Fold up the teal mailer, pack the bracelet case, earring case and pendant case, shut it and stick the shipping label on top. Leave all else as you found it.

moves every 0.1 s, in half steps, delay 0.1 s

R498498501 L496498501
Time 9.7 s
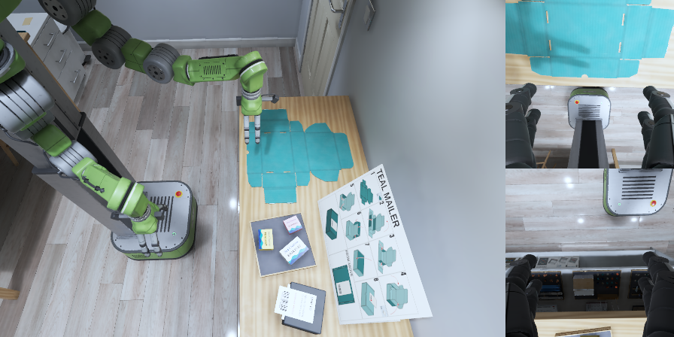C559 R425719321500600500497500600126t518426647i518574647m482574647r482426647e365681363 L501701414500600500503500400126t518574647i518426647m482426647r482574647e429653438

hold
Re505512496 Le502498499
hold
L499498503
hold
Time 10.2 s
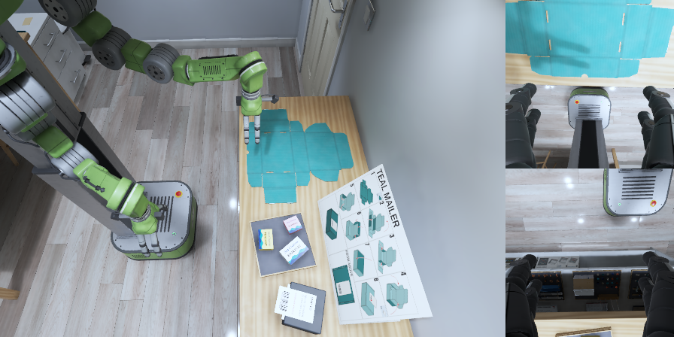C559 R425719321500600500497500600126t518426647i518574647m482574647r482426647e366683363 L501701414500600500503500400126t518574647i518426647m482426647r482574647e429653438

hold
hold
B501500500
B508503500
B521508500
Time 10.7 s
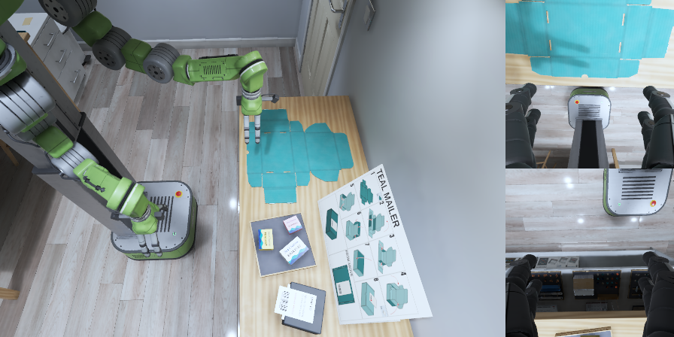C559 R425718321500600500497500600126t518426647i518574647m482574647r482426647e366682363 L501700414500600500503500400126t518574647i518426647m482426647r482574647e429653438

B533512500
B541515500
B543516501
B539514501
